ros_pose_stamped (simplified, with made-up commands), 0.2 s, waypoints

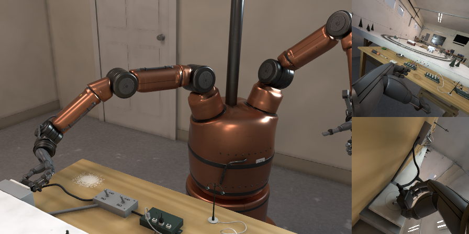R 400 -776 833, 70 -63 -33, 70 71 10, 32, tips 5 19 105, 19 64 104, 3 63 106, -15 122 82. L 523 113 935, 5 -94 -35, -100 -4 -3, 81, tips 13 10 103, 18 -89 104, 3 -89 105, -11 -90 102. Camera 1307 -566 1358, -91 22 -36, 23 97 0
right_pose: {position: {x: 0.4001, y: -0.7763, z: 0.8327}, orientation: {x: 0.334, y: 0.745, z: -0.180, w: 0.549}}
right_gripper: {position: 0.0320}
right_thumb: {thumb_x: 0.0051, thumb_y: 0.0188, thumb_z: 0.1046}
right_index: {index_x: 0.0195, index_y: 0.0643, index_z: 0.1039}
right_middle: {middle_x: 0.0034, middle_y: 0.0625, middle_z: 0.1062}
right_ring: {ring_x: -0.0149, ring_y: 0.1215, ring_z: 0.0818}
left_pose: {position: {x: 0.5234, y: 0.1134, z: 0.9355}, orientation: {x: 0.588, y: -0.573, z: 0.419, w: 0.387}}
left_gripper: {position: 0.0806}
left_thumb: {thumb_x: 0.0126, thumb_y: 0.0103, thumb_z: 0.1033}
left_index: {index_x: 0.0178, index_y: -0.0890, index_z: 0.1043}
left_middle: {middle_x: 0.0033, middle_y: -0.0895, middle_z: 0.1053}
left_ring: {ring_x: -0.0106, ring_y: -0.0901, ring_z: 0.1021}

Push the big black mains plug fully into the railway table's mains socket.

right_pose: {position: {x: 0.4037, y: -0.7789, z: 0.8337}, orientation: {x: 0.334, y: 0.744, z: -0.180, w: 0.549}}
right_gripper: {position: 0.0169}
right_thumb: {thumb_x: 0.0052, thumb_y: 0.0319, thumb_z: 0.1019}
right_middle: {middle_x: 0.0039, middle_y: 0.0485, middle_z: 0.1016}
right_ring: {ring_x: -0.0148, ring_y: 0.1217, ring_z: 0.0816}
left_pose: {position: {x: 0.5233, y: 0.1136, z: 0.9355}, orientation: {x: 0.588, y: -0.574, z: 0.419, w: 0.387}}
